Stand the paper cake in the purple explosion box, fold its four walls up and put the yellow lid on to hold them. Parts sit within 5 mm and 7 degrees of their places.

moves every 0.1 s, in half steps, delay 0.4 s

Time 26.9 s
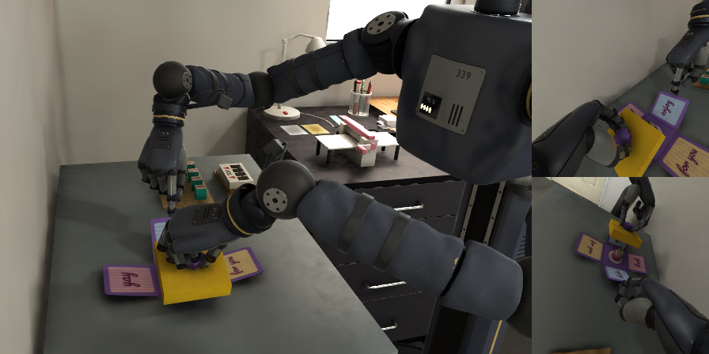C524 R463615471504598518489519402000t533578594i528609622m506540564r490538559l478537555e501581550 L480609410488593534599514495019t515472624i524438625m506439625r490458556l478459551e582583363

R513498465489500496500i500499500 L495490519
R512510463486500495500 L495494516
R512520466481500495500i500498501 L496496511
R508532481473500491500 L498496507503500500500m499505498r500499500
R502540499467498490500i500499500 L498494504507500502500
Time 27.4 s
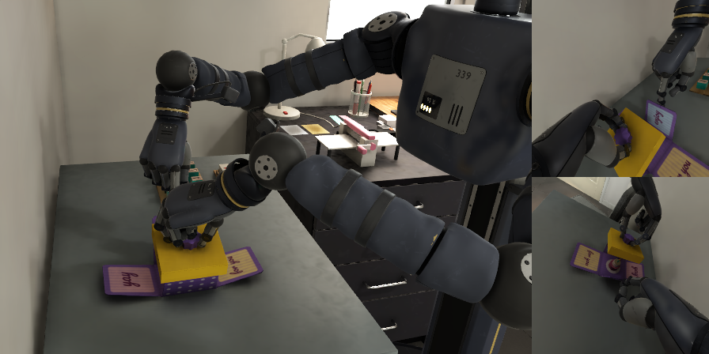C524 R466608462503598522489522403000t533578594i529613620m506540564r490538559l478537555e498580543 L478604417490595530599512495019t516472624i524438625m506439625r490458556l478459551e576582365

R498540507466500488500 L500494503514500505500
R498536507469500489500 L500494500515500506500
R500530503470500490500i500500501 L499496506511500504500
R500524500473500491500i500501500 L496496511507500502500
R498518501477500493500 L495500519499500498500e488492504
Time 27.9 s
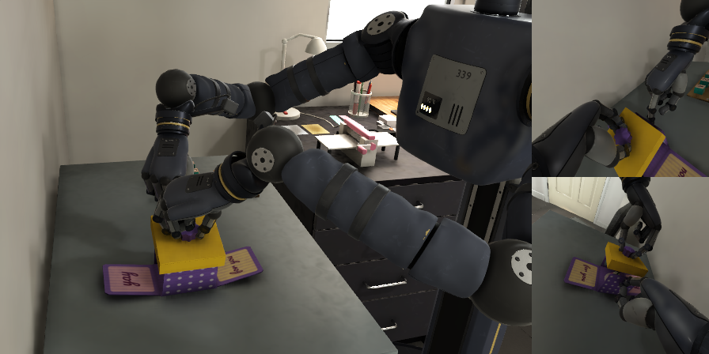C524 R469614455510599502491503400000t533578594i529610621m506540564r490538559l478537555e502587544 L477602420489594533599513495019t515472624i524438625m506439625r490457556l478459551e575582367

R498514501478500494500 L493502520490500497500e479486509
R500510500484500495500 L493502518481500495500
R502508499489500496500 L495506516476500491500
Ri500501500 L495508516470500490500
R500502503 L495508516467500490500
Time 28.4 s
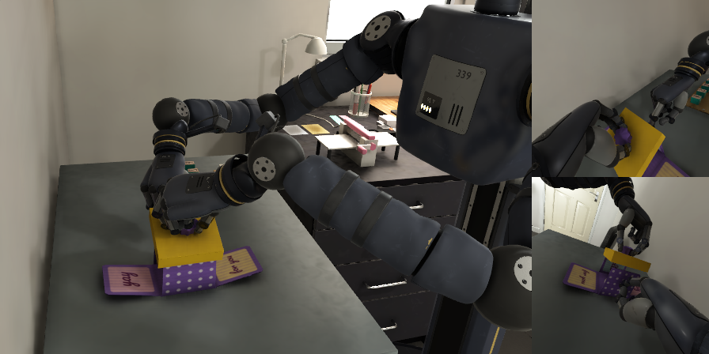C524 R469622455519595476490477403000t533578594i529609622m506540564r490538559l478537555e510595549 L476601423487591539599516496019t515472624i524438625m505439625r490457556l478459551e575583367

R497498510 L497506512473500491500
R495498516503500500500 L499504508480500493500
R497498512
L500500503
hold
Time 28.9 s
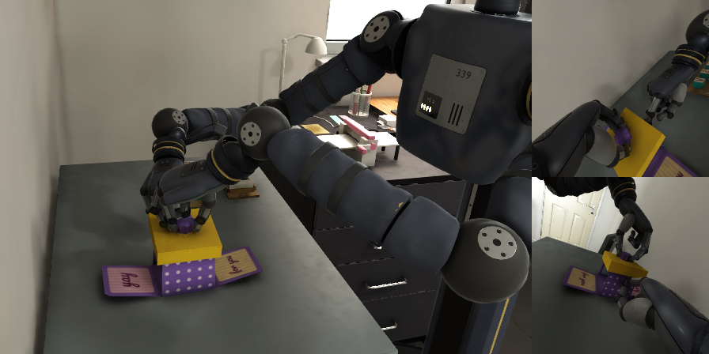C524 R469623454522592467489469406000t533578594i529610621m506540564r490538559l478537555e513597549 L475603427494598517600507493019t515472624i524438625m505439625r490457556l478459551e566577372

L500500500500500500500
hold
hold
hold
hold
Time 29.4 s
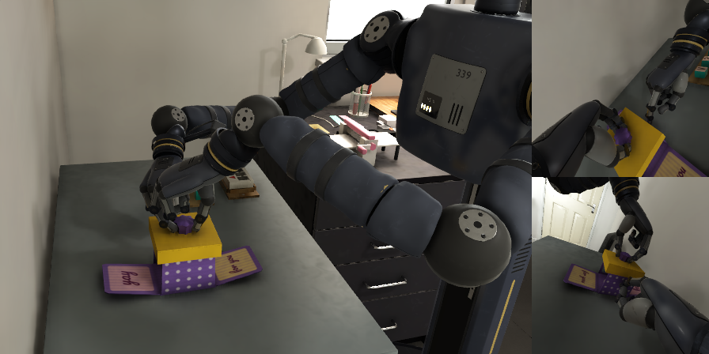C524 R468623457522592468489470405000t533578594i529610621m506540564r490538559l478537555e513596551 L474604428497600508600503493019t515472624i524438625m505439625r490457556l478459551e563575374

R484492509504504499500 L500504500492500496500
R471484517509512496500 L498508501486500495500t501487496i499507498m501504499
R467478513517522492500 L500506503489500498500
R473476498526532488500 L501502502
R470472487531538484500 L502502499499500498500
R464470479532540483500
R461472475533540485500
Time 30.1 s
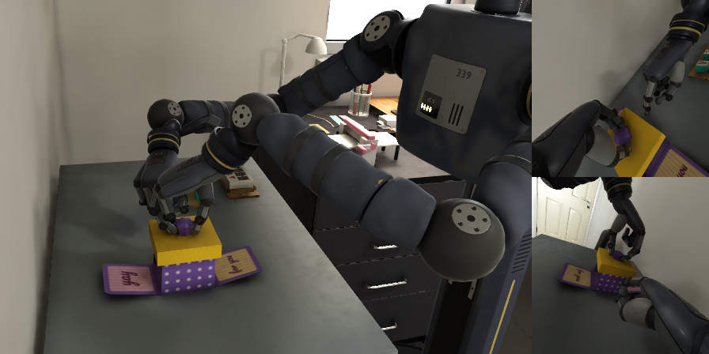C524 R464621459522593471482475405000t533578594i529610621m506540564r490538559l478537555e511595551 L474605428499600502600501493019t516472624i524438625m506439625r490457556l478459551e561574375

R463476468532540486500
R467486450531540484500
R473498432531538484500
R481510419532536486500
R484514417530536487500
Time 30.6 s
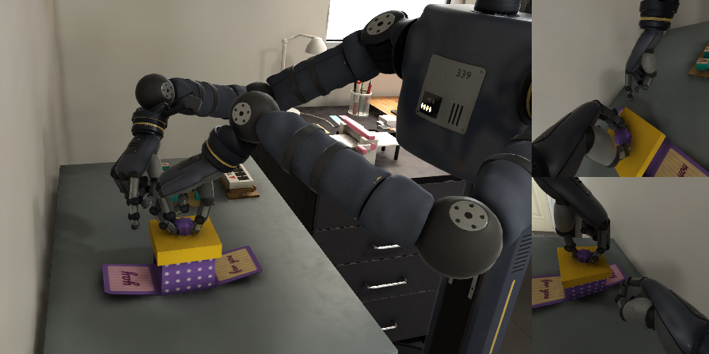C524 R455614455528595490449506414000t533578594i529610621m506540564r490538559l478537555e502586544 L474605428500600501600501493019t516472624i524438625m506438625r490457556l478459551e561574376

R489512430523528490500
R494510452515520493500
R496508478508510497500
R498502494
hold
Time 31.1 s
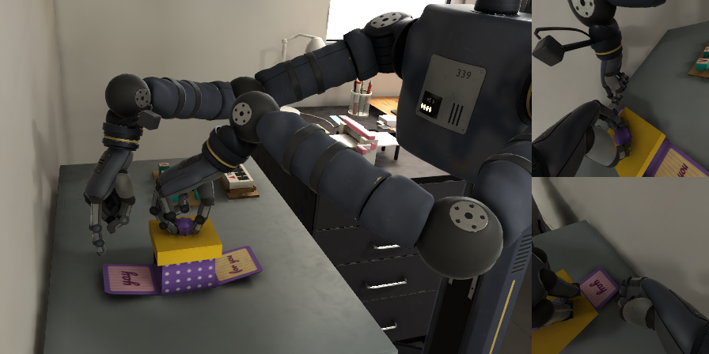C524 R450614439540592503428534439000t533578594i529610621m506540564r490538559l478537555e495577516 L474605427499600501600501493019t516472624i524438625m506438625r490457556l478459551e561574376

hold
hold
hold
hold
R498516501
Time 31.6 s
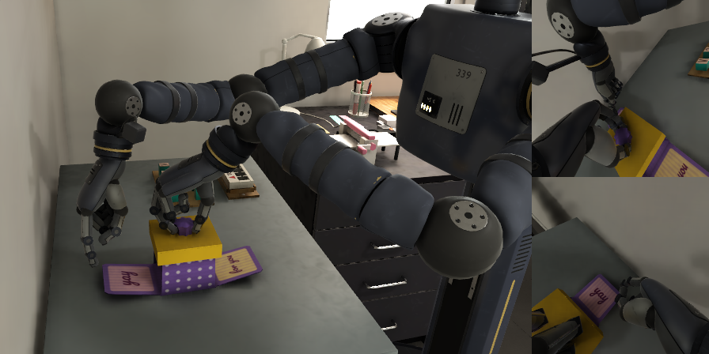C524 R449616433543590506424540448000t533578594i529610621m506540564r490538559l478537555e495573506 L474605428499600501600501493019t516472624i524438625m506438625r490457556l478459551e561574376

R497528502 L498502501
R500530503
R502522503 L498502501
R505512504 L498502501
R508504504 L498502504
R510502503
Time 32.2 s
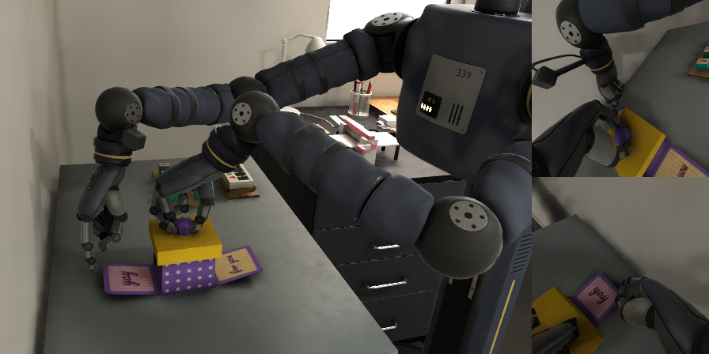C524 R449619433543590506424540448000t533578594i529610621m506540564r490538559l478537555e495574506 L474605428499600501600501493018t516472624i524438625m506439625r490457556l478459551e561574376

R507500502500498500500
R502496503497496500500
R500492503493494498500i500499500e494494512
R498490507492492496500
R497488510489488496500 L498502501500500500500
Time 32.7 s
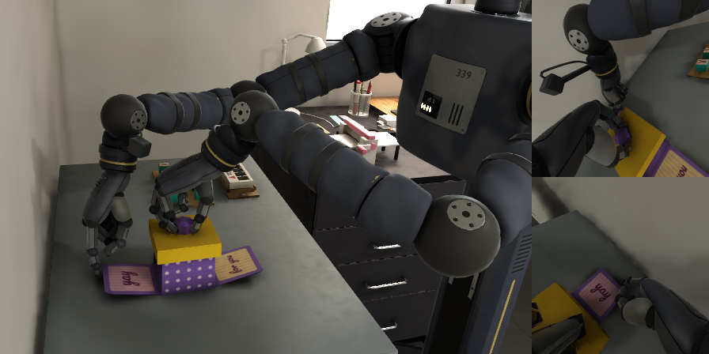C524 R450622434543590506424540448000t533578594i529610621m506540564r490538559l478537555e496577508 L474605428500600501600500493018t516472624i524438625m506439625r490457556l478459551e560574376

R499488508488486497500 L500502500500500503500
R499486508486486495500 L500502500498500504500
R500486510486486495500 L503500500498500507500
R501486512484486495500 L503498500496500511500
R502486513482484496500 L506496501493500518500
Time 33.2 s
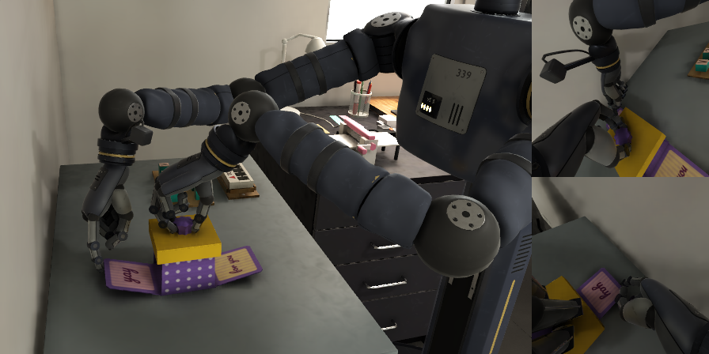C524 R451619435545589504429538441000t533578594i529610621m506540564r490538559l478537555e495576511 L474605428499600501600501493018t516472624i524438625m506439625r490457556l478459551e560574376

R504486515479482496500i500498501 L507494502493500520500
R507490515476478495500 L507494502493500523500
R508494517474476495500 L507494502493500523500
R509498518472476496500 L507496502493500520500t501488497m499506498
R511502517470476497500 L507496502495500519500
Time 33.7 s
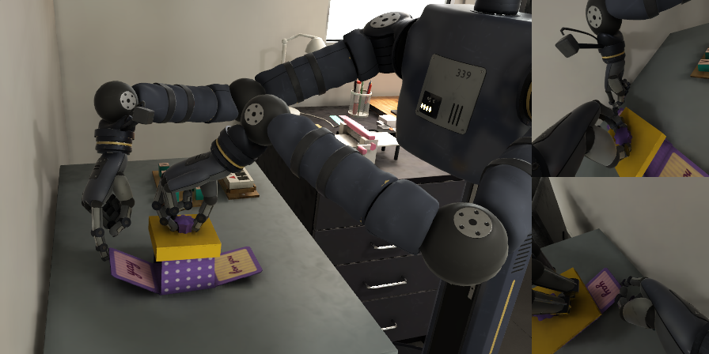C524 R451615438548588497440530425000t533578594i529611621m506540564r490538559l478537555e495578516 L475604429489599497599511492019t516472624i524437625m507438626r490457556l478459551e562575375

R512508516470476497500 L506498501495500516500e511506492
R515512516470476497500i501498501 L503498500496500511500
R518516514473478498500
R518518514475480497500i501499500 L500500500500500503500
R517522512476480498500
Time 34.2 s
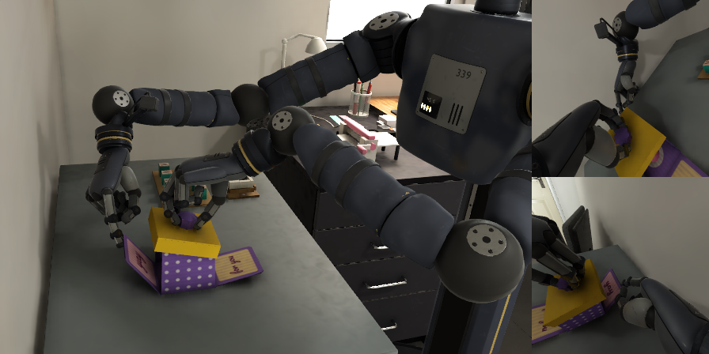C524 R453614442553584486459510409000t533578594i528610621m506540564r490538559l478537555e497582521 L476602429471595491595529491019t515472624i524437625m506438626r490457556l478459551e567579372

R513520508476482498500
R512518506479484499500
R508514504483486501500 L499500498502500499500
R504510502490492500500 L496504498504500489500
R502508499 L490506497507500480500
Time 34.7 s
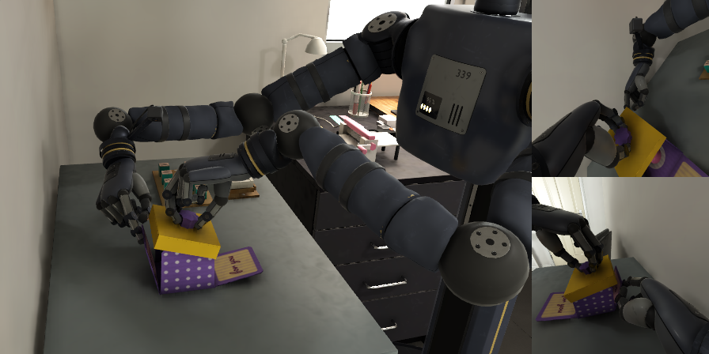C524 R458619446558578476478487403000t533578594i529609621m506540564r490538559l478537555e499587522 L476602429467594490594532491019t515472624i524437625m506438626r490457556l478459551e568579371

R500510500 L488508497508500474500
R498512501i499500500 L490508497508500474500
R493506498503502500500 L492508496509500476500t503488497i499508497
R489500496506504501500 L493508498509500478500
R492498496
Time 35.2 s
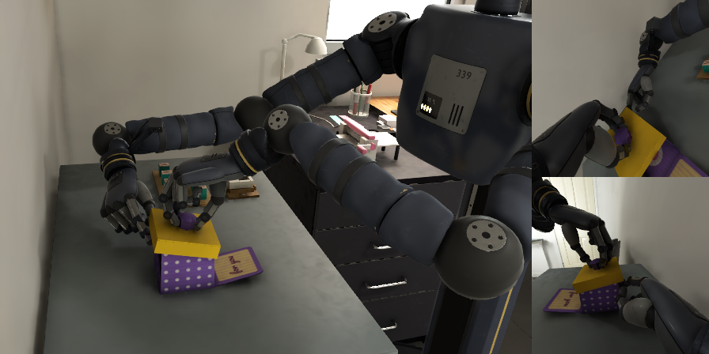C524 R459622446560575473485477404000t533578594i529609621m506540564r490538559l478537555e500588519 L475603429477597493597522492019t515472624i524438625m506438626r490457556l478459551e566578372

hold
L500500500500500500500
hold
hold
hold
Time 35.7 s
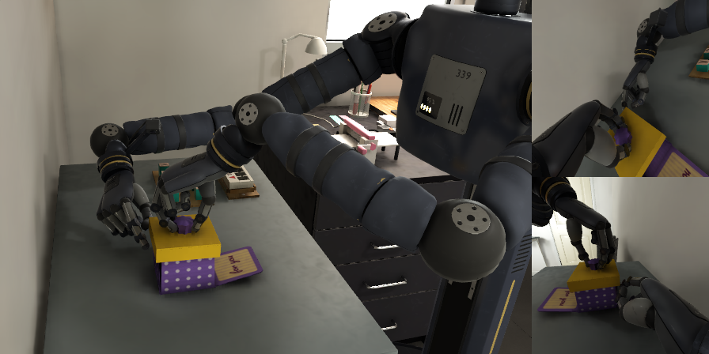C524 R458623445560576474483479404000t533578594i528610621m506540564r490538559l478537555e500587518 L474604428495600499600505492018t515472624i524438625m506439626r490457556l478459551e561574375

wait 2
R492498519501500502500 L497504500501500494500
R483494541504498505500 L497504500503500490500
R487480565507494520500 L497504500502498493500
R504468575513490533500
R531468564516490541500 L503502500502500499500
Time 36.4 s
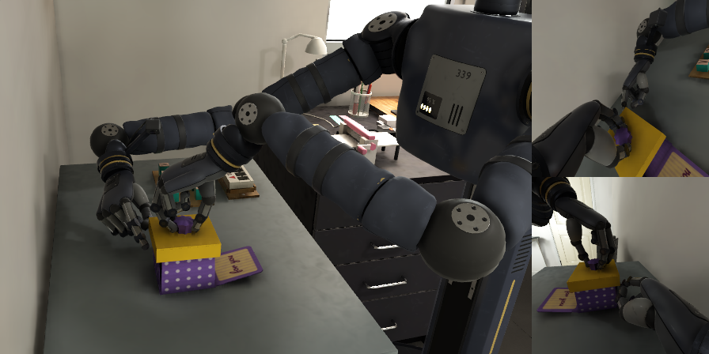C524 R458623446559576474484479404000t533578594i528610621m506540564r490538559l478537555e500587518 L474604428495600499600505492018t516472624i524438625m506439625r490457556l478459551e561574375

R554474542516488543500e526514601
R575480529518486547500e530508595 L500502500500500500500
R587480525518486547500
R594480521516486548500
R595482518516486548500
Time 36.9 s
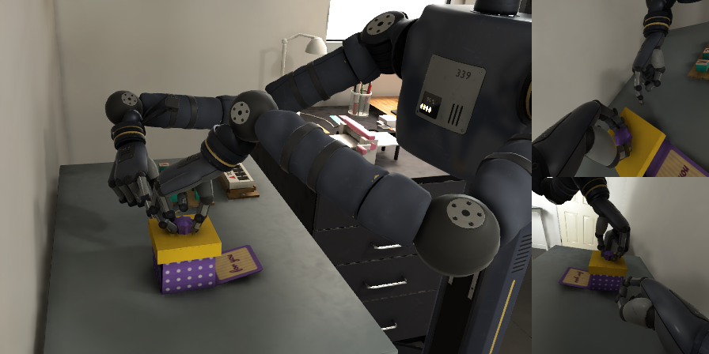C524 R459617462539591485494486401000t533578594i528610621m506540564r490538559l478537555e501589534 L474605428500600501600500493018t516472624i524438625m506439625r490457556l478459551e560573376

R593496500513488538500
R590510477511492527500
R584520461507494520500
R579524455507494515500
R563522460506496511500 Lt500487497
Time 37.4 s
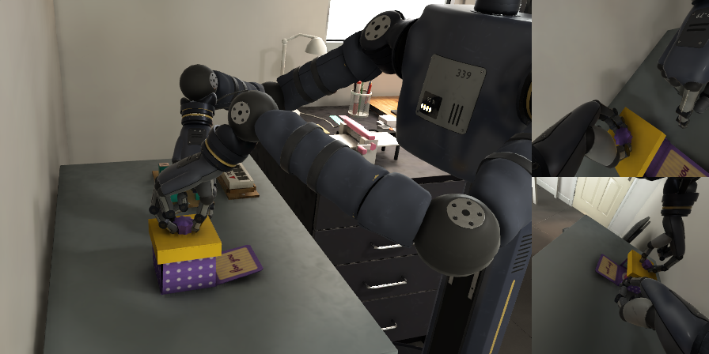C524 R480613469496600503508504400000t533578594i528610621m506540564r490538559l478537555e509589557 L474605428500600501600501493018t516472624i524438625m506439625r490457556l478459551e560573376

R543514470503498508500
R523508485
hold
hold
hold
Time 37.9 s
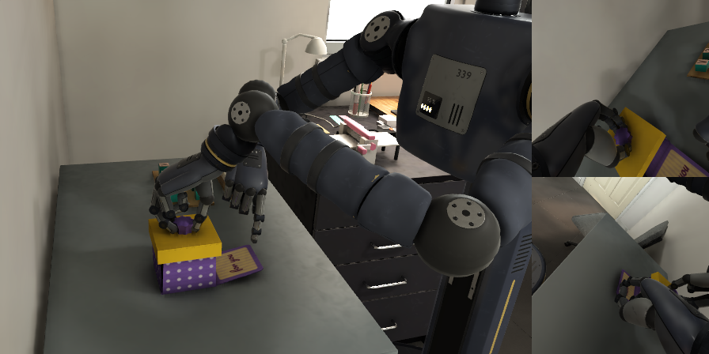C524 R499618460480598509512512401000t533578594i528610621m506540564r490538559l478537555e512594553 L474605428500600501600501493018t516472624i524438625m506439625r490457556l478459551e560573376

hold
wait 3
R500514503
R499528506
R501530504
R498522501 L500502503
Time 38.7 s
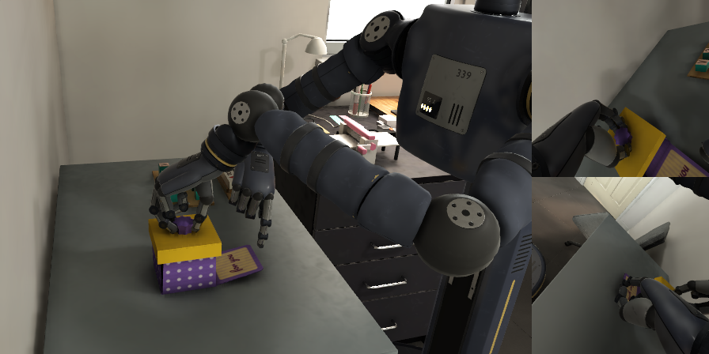C524 R501619459480597509512512401000t533578594i528610621m506540564r490538559l478537555e512596551 L474605428500600501600500493018t516472624i524438625m506439625r490457556l478459551e560573376

R496512498
R492506496 L501502504500502500500
R490502497
R490498497
R494494499498498501500
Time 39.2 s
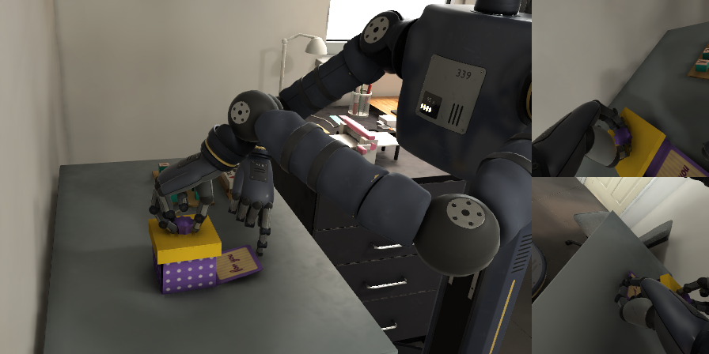C524 R501624459480597509512512401000t533578594i528610621m506540564r490538559l478537555e514597553 L474605429500600501600500493018t516472624i524438625m506439625r490457556l478459551e560573376

R497492500495498504500
R497490500492498503500
R497488500492498503500i500501500
R494488499491498504500 L501502502502500499500
R493486500491500504500 L498500501502500496500
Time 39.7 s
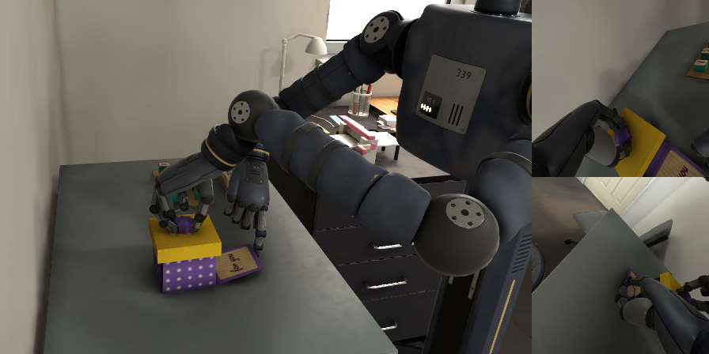C524 R499625459479597509513512401000t533578594i529609621m506540564r490538559l478537555e514597553 L474605429500600501600501492018t516472624i524438625m506439625r490457556l478459551e560573376

R490484500489498506500 L497498500503500490500
R489484498489498506500i499500500 L497494500505500486500
R486484498488498507500 L494492499507500482500
R485484497488498507500 L493492498507500480500
R481486495488496507500 L493492498509500478500
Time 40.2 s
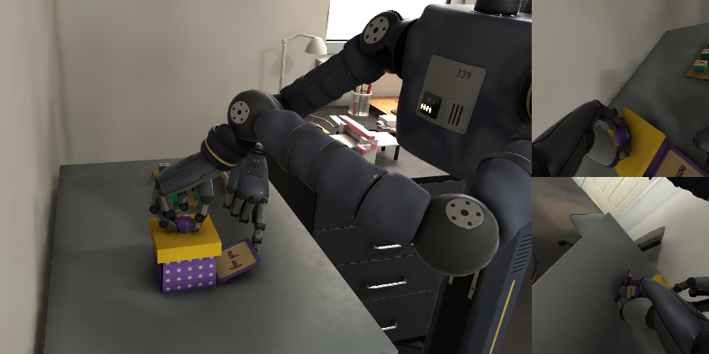C524 R498621458476597501514505401000t533578594i529610621m506540564r490538559l478537555e515596556 L474605429501600501600499492019t516472624i524438625m506439625r490457556l478459551e560573377

R478488494486496508500 L493494498509500478500
R475490494486498508500 L493496498507500480500
R475492494486498508500i498500500 L493496498505500481500
R473494491486496508500 L494496499505500486500
R471498492487496510500 L497498500503500490500
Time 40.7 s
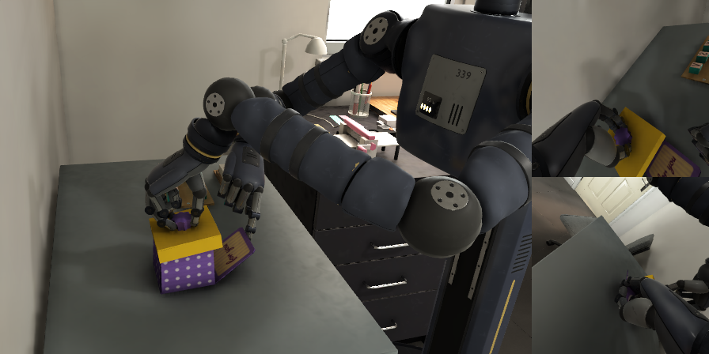C524 R494617457470595490517495402000t533578594i529610621m506540564r490538559l478537555e516594560 L473603429517598507598484492019t516472624i524438625m506439625r490457556l478459551e555569381

R471500492487498510500 L499500498502500496500
R471504492487498510500
R473508491487498510500i500499500
R476510491489498508500
R480508493490498507500
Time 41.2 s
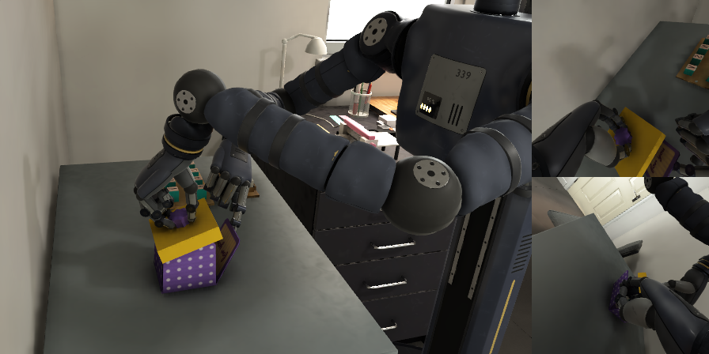C524 R487615455463590477521484404000t533578594i528610621m506540564r490538559l478537555e517594563 L472602429531594512595470491018t516472624i524438625m506439625r490457556l478459551e551566386

R482506496490498507500
R490506497 L503504500496500511500
R496508498 L507506502493500520500
R502508499 L511508502492500526500e526516465
R503508500i501500500 L510508503492500526500
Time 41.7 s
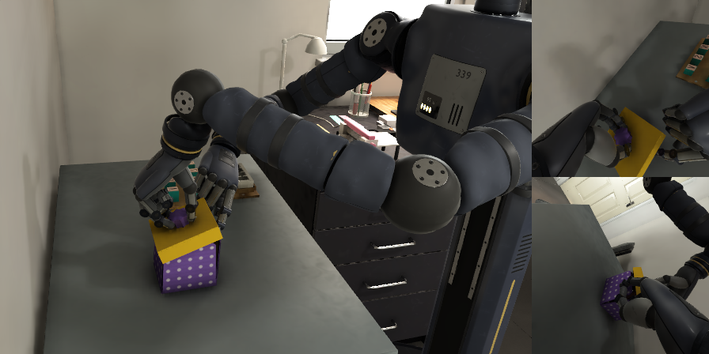C524 R480616452457584467525475406000t533578594i528610621m506540564r490538559l478537555e519595564 L472602429532594512595469490018t516472624i524438625m506439625r490457556l478459551e551566386

R510506503502500499500 L510508503491500524500t499487496i498507498m501504498
R516504508503500498500e509506506 L508508504491500522500
R526504521 L506506501493500518500
R531502534 L503506500495500514500
R533486550 L503504500
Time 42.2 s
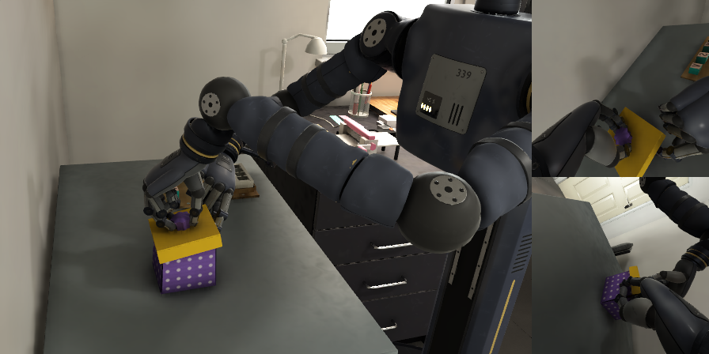C524 R478618452456582464526473407000t533578594i529610621m506540564r490538559l478537555e520595564 L473603429515599506599486492018t516472624i524438625m506439625r490457556l478459551e556569380

R532472559 L501502502500500503500
R526470551
R519476538
R510486520
R502494506 Lt502487497
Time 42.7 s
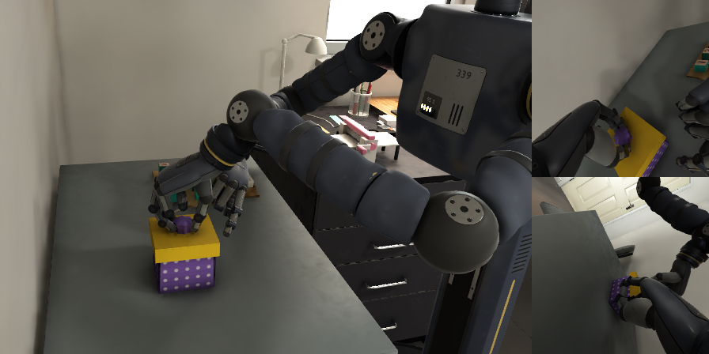C524 R485618459456583465525474407000t533578594i529610621m506540564r490538559l478537555e524592572 L474605429500600501600500492019t515472624i523438625m507439625r490457556l478459551e559572376

hold
hold
hold
hold
hold
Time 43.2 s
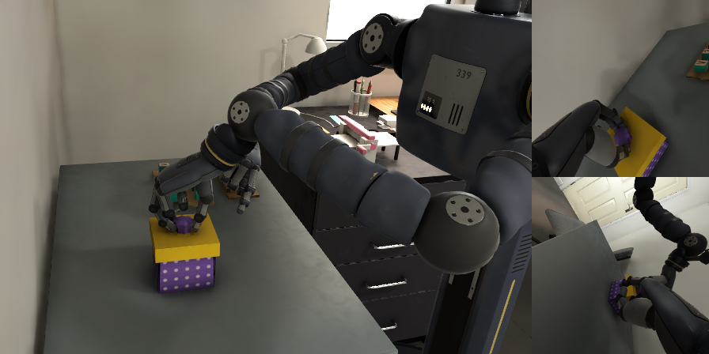C524 R490613467456583465525474407000t533578594i529610621m506540564r490538559l478537555e526583582 L474605429500600501600501492019t514472624i523438625m507438625r490457556l478459551e560572376

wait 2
Lt501493498i499504499m500503499
Lt500499500i500501500m500501500
Lt500502500i500498500m500498500
Lt500503500i500497500m500497500
Lt500504500i500496500m500496500
Lt500508500i500491500m500489500r500501502l500501501
Lt500509500i500489500m500487500r500502504l501503503
Lt500509500i500490500m500489500r500501503l501502505
Li500493500m500493500r500501506
Lt501504500
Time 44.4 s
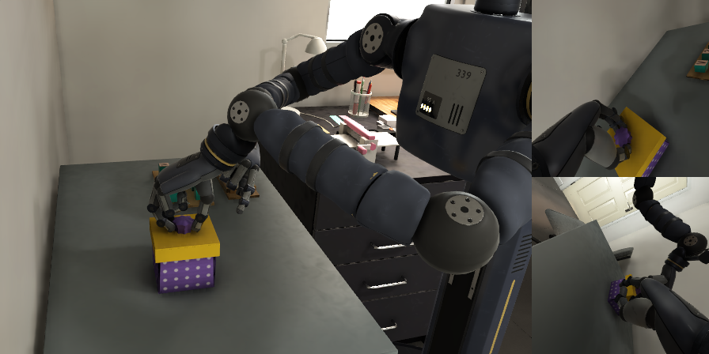C524 R489613467456583465525474407000t533578594i529610621m506540564r490538559l478537555e526583581 L474605429500600501600500492026t515475624i523434625m507435625r490457556l478459551e560572376

L500496500t501496500i500500501m500499500r500501505l500500504
L500488500t501484499i500507500m499506500r500500501l500500502
L500472500t502472495i499514498m499513498r500499498l500499499
L500454500t503467490i499517496m499517496r500500497l501499497
L500438500t499511502i500497501m500498501r500500502l501500502
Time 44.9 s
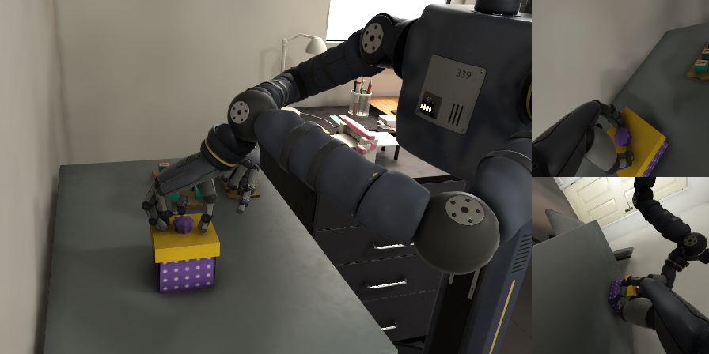C524 R489613467456583465525474407000t533578594i529610621m506540564r490538559l478537555e526583581 L474605429500600501600501492048t515485624i523422625m507422625r490460564l479461556e560572376

L501430502t499516503i500496501m501495502r500500502l500500502
L501434502t499517502i500495501m501494502r500500502l500500502
L500444500t500506500i500498500m501498500r500500501l500500501
L499458498t500499500
L500474500t500497500
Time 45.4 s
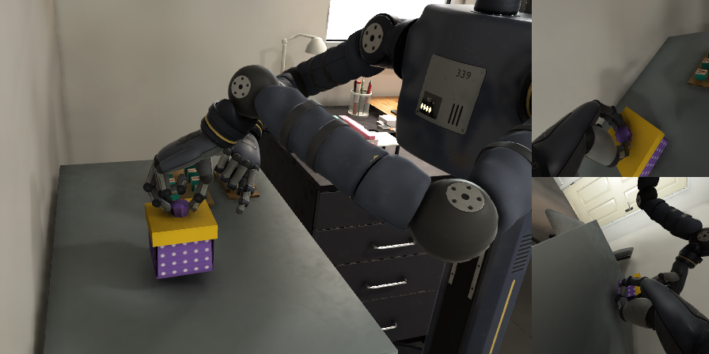C524 R489613467456583465525474407000t533578594i529610621m506540564r490538559l478537555e526583581 L474594429499600501600501492029t515473624i523428625m506429625r490460564l479461558e558568376

L500486500i500501500
hold
hold
Lt500499500
hold
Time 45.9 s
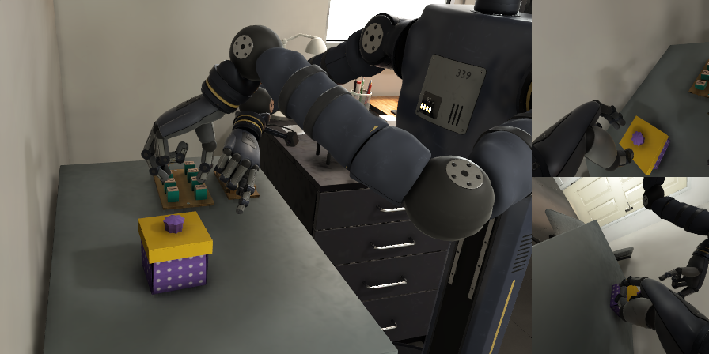C524 R489613467456583465525474407000t533578594i529610621m506540564r490538559l478537555e526583581 L474583429500600501600500492041t515482625i523425626m507426625r490459566l478461559e555562376

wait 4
R485490517
R469480536
R454468552
R446460561
R441458565
R443460561
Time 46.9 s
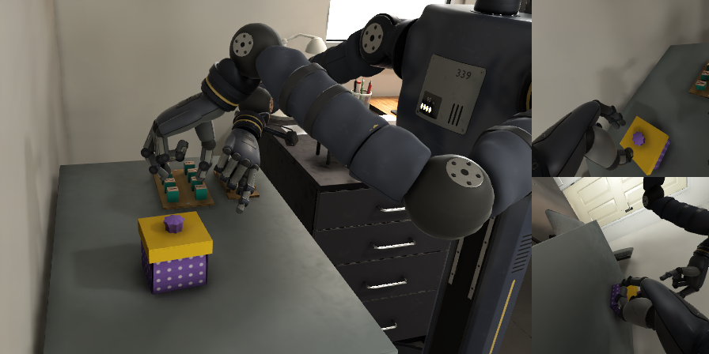C524 R488612469457583465525474407000t533578594i529610621m506540564r490538559l478537555e526582582 L474582429500600501600500492039t515481625i523426626m507426625r490459566l478461559e555561376

R455466550
R468476537
R482488519
hold
R500498500
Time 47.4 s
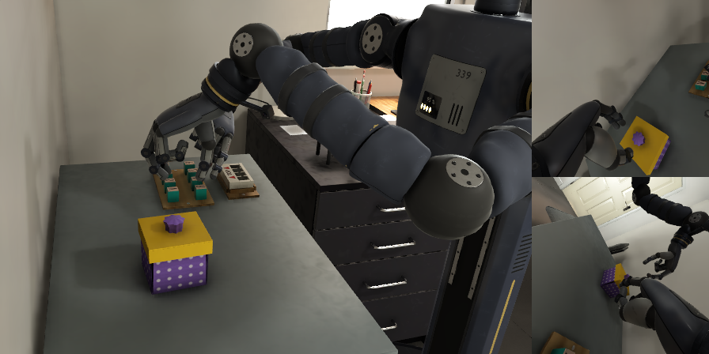C524 R476603483456583465525474407000t533578594i529610621m506540564r490538559l478537555e526562591 L474582429500600501600500492039t515481625i523426626m507426625r490459566l478461559e555561376

hold
hold
hold
hold
hold
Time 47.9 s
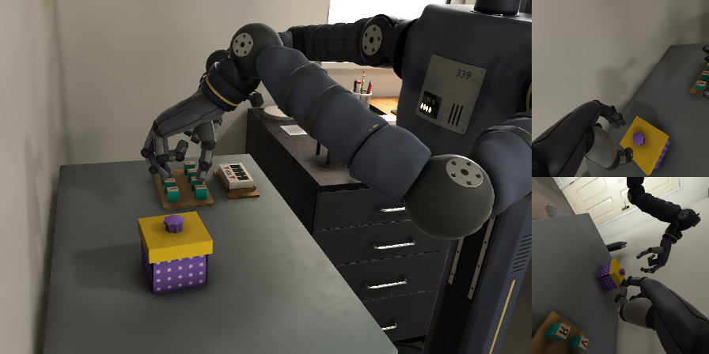C524 R470599489456583465525474407000t533578594i529610621m506540564r490538559l478537555e527558593 L474582429500600501600500492039t515481625i523426626m507426625r490459566l478461559e555561376

R500500500
hold
hold
hold
hold
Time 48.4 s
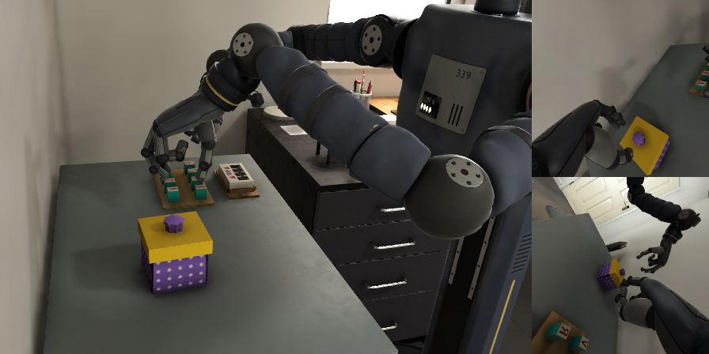C524 R470599489456583465525474407000t533578594i529610621m506540564r490538559l478537555e527558593 L474582429500600501600500492039t515481625i523426626m507426625r490459566l478461559e555561376

hold
hold
hold
hold
hold
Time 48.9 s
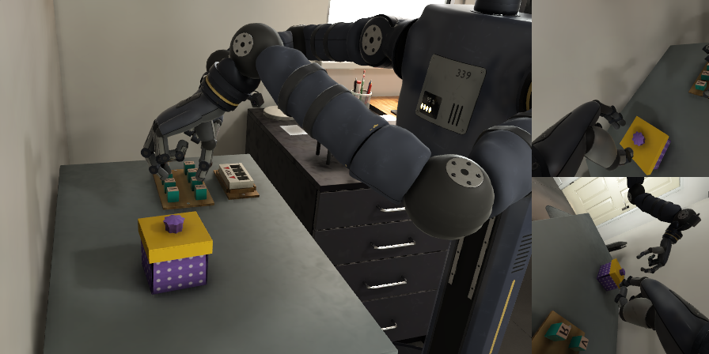C524 R470599489456583465525474407000t533578594i529610621m506540564r490538559l478537555e527558593 L474582429500600501600500492039t515481625i523426626m507426625r490459566l478461559e555561376

done
